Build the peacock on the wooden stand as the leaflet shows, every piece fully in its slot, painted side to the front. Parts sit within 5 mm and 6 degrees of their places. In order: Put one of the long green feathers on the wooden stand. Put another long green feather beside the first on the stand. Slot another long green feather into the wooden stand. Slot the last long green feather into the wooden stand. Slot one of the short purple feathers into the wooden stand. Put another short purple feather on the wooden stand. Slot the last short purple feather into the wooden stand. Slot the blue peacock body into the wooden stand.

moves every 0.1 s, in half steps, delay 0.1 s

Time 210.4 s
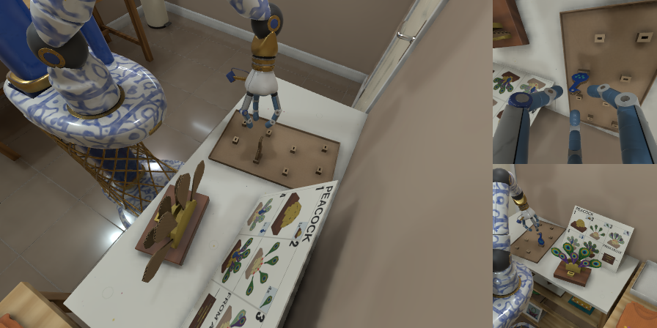C558 R511623364499593463579523556044t500470646i526515647m474515647e447515383

R500498498
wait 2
R506508493500502500500t500502500i497499500m502499500
R511516486t500505500i495498500m504498500
R512526484500502500500i496497500
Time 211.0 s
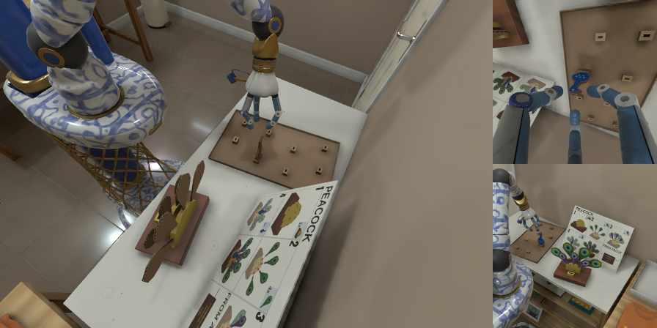C558 R512624362498593463580523556040t500472646i524514647m476514647e449517383

R506532483498502500500t500504500i496497500m504497500
R502536482t500504500i496497500m504497500
R501534486500500500500t500504500i495498500m504497500e516516503
R500528490t500504500i495498500m504498500
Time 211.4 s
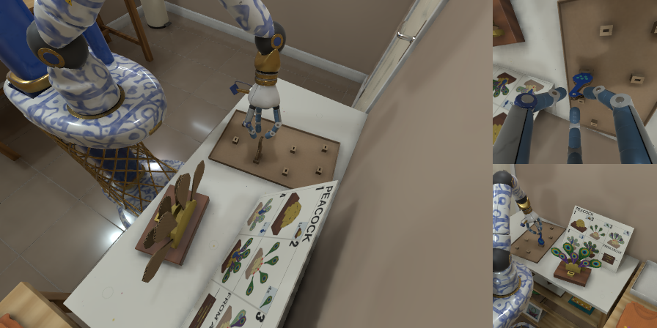C558 R513632359498593463580524555028t500478646i519511647m480511647e453521383

R500518492t500504500i495497500m504498500
R499510496t500504500i495497500m504498500
Rt500504500i495497500m504498500
Rt500504500i495497500m505498500
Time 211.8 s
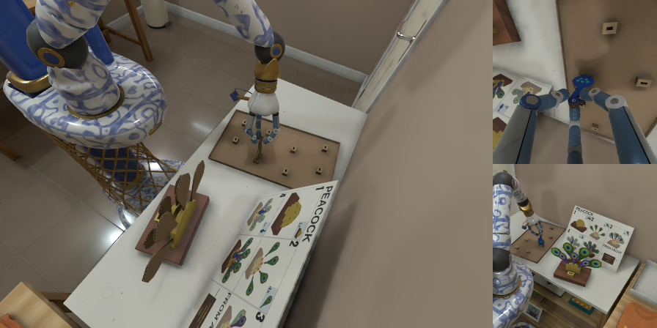C558 R513634358498593463580524555019t500482646i514508647m484509647e454522383

Rt500504500i495497500m505497500
Rt500504500i495497500m505497500
Rt500504500i499500499m500500499
Rt500501500i497499499m503499499
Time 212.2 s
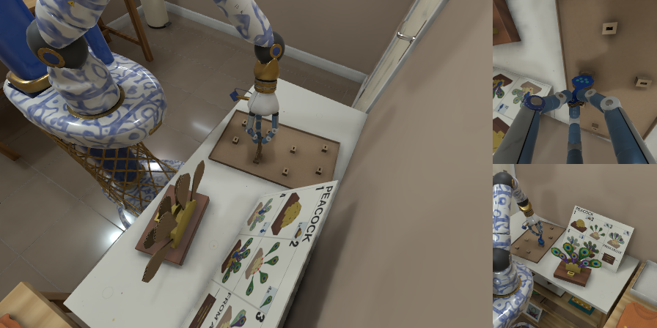C558 R513634358498593463580524555011t500487647i511505648m487507648e454522383

Rt500511494i482490489m519490489
Rt500522485i468482474m533482474
Rt500530478i462480462m540477461
R500498500t500528479i465485467
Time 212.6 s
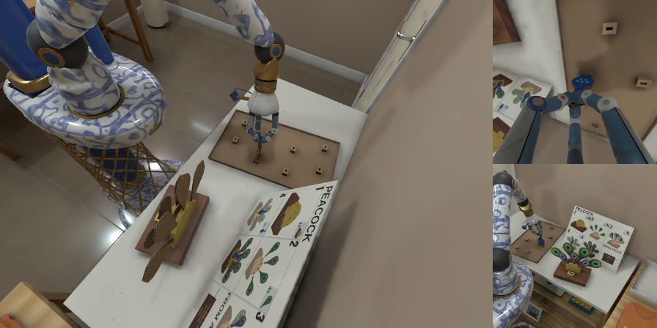C558 R513634358498593463580524555002t500491645i506500644m489507646e454522383

R500494500i466486468
R500490500
R500486500t500526481i466487468m537476462
R500482500i465487468
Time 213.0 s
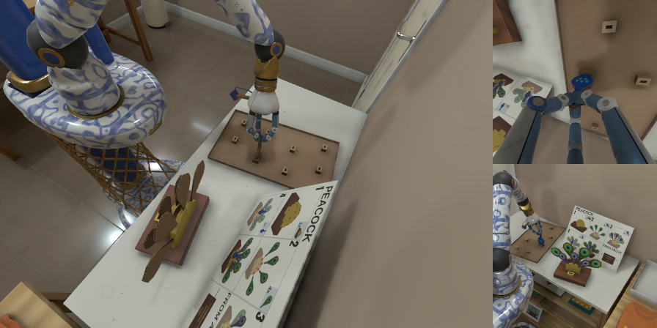C558 R513633358498593463580524555002t500492644i506500644m490507646e454522383

R500478500
R500476500
R500476500
R500476500i465488468m537475461
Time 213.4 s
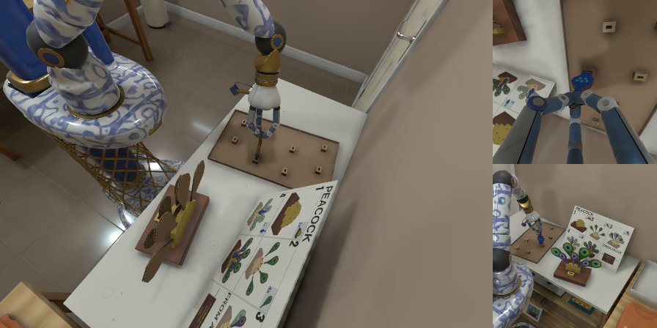C558 R513628358498593463580524555002t500492644i506500644m490507646e452520382

R500480500
R500484500i465489469
hold
hold
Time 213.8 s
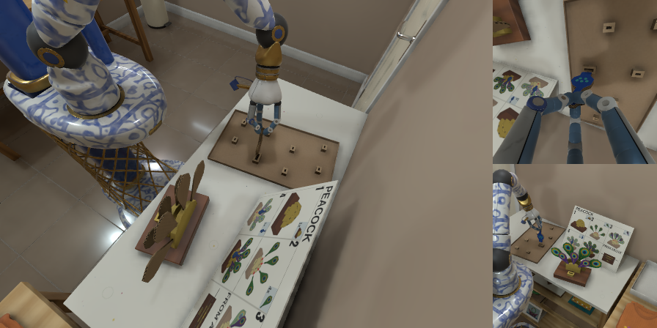C558 R513624358498593463580524555001t500492644i506500644m490507646e450518382

hold
R489496496502500498500i464490470m537474461
R475492493
R453484488507500497500
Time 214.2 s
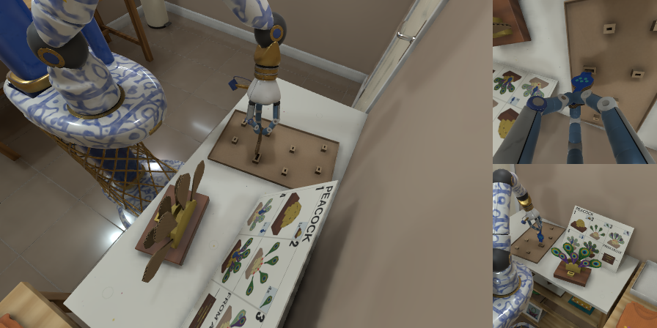C558 R510624357499593464580522555001t500492644i506500644m489506646e448516381

R436478483511500496500
R419474477513498497500i465491470m536474461
R408476473513498497500
R405480468513498495500
